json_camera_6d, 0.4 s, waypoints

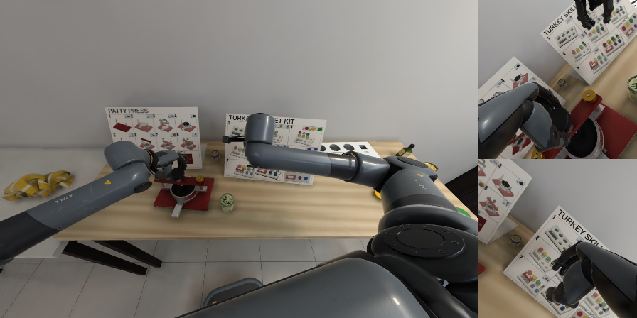R 40 -24 619, -1 66 75, 5 -75 66, 34, tips 17 22 123, 26 72 124, 6 72 124, -13 41 66. L -238 54 616, 2 66 75, -34 71 -61, 45, tips 16 -14 123, 26 -76 125, 6 -76 125, -14 -43 56. Base. Camera 644, 0 -67 -74
{"right": {"position": [0.040, -0.024, 0.619], "rotation": [-0.999, -0.038, 0.025, 0.045, -0.746, 0.664], "gripper": 0.034, "thumb": [0.017, 0.022, 0.123], "index": [0.026, 0.072, 0.124], "middle": [0.006, 0.072, 0.124], "ring": [-0.013, 0.041, 0.066]}, "left": {"position": [-0.238, 0.054, 0.616], "rotation": [0.940, 0.247, -0.235, -0.340, 0.712, -0.614], "gripper": 0.045, "thumb": [0.016, -0.014, 0.123], "index": [0.026, -0.076, 0.125], "middle": [0.006, -0.076, 0.125], "ring": [-0.014, -0.043, 0.056]}, "base": [0.000, 0.000, 0.000]}

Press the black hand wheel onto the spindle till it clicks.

{"right": {"position": [0.040, -0.025, 0.619], "rotation": [-0.999, -0.038, 0.025, 0.045, -0.746, 0.664], "gripper": 0.034, "thumb": [0.017, 0.021, 0.123], "index": [0.026, 0.071, 0.124], "middle": [0.006, 0.072, 0.124], "ring": [-0.013, 0.041, 0.067]}, "left": {"position": [-0.238, 0.057, 0.618], "rotation": [0.940, 0.245, -0.237, -0.341, 0.707, -0.620], "gripper": 0.031, "thumb": [0.020, -0.049, 0.114], "index": [0.024, -0.058, 0.121], "middle": [0.006, -0.059, 0.120], "ring": [-0.013, -0.043, 0.056]}, "base": [0.000, 0.000, 0.000]}
